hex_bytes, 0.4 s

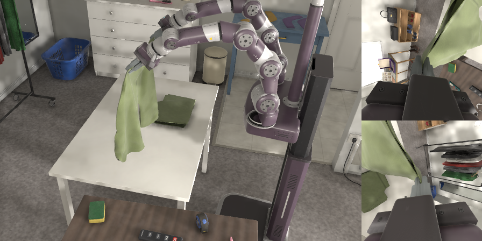R -105 704 1635, -75 64 17, -62 -77 14, 3. L -181 703 1314, -73 66 15, 65 75 -13, 7. Base. Camera 1264, 2 59 81, 100 -3 0

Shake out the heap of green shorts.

7FF95F6E4800800800FF58026B66D4800800800F4F800800800
